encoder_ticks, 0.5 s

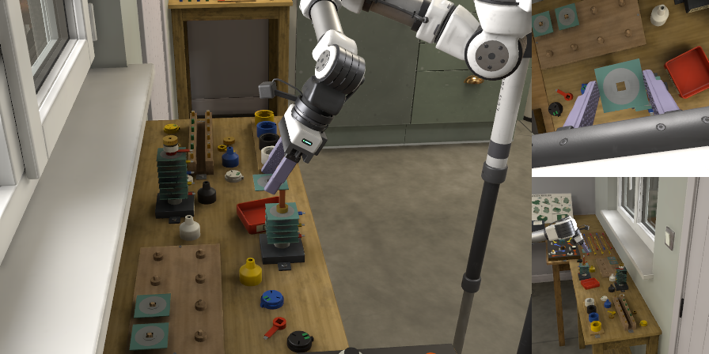R joints 29 109 -94 121 -106 79 96, 703 216 187, 50 -1 -87, -1 -100 0, 57. Torso joints 658. Base. Camera 795 1219 737, -7 -87 -48, -100 8 0
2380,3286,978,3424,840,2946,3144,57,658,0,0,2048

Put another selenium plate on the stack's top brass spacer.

2463,3259,1014,3510,825,2974,3143,47,658,0,0,2048
